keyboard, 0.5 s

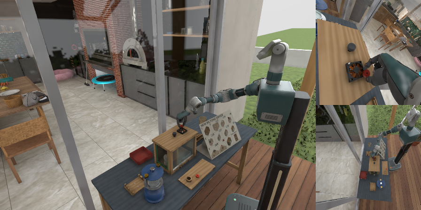R 151 774 1230, -1 100 2, -100 -1 4, 3, tips 4 34 125, 28 60 126, 6 45 69, -10 42 62, -22 40 56. Base. Camera 1803, -2 43 90, 100 5 0

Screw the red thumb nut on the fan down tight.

> x3 thumb 7 0 -1 index -7 2 0
